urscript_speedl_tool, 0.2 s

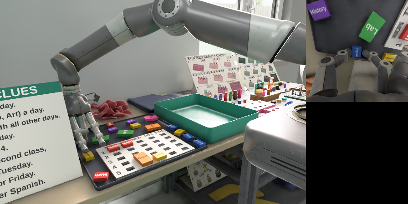R -286 353 719, 3 100 -3, 65 -4 -76, 30, tips 0 -27 176, 30 125 157, 0 26 178, -30 122 160. Base. Camera 387, -1 29 96, 100 3 0

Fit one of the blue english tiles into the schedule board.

speedl(in_tool([-0.001, -0.001, 0.007, 0.00, 0.00, 0.00]), a=5)
rq_move(239)
set_thumb([0.000, 0.014, 0.000])
set_index([0.000, 0.000, 0.000])
set_middle([0.000, -0.013, -0.001])
set_ring([0.000, 0.000, 0.000])
set_base([0.000, 0.000, 0.00])
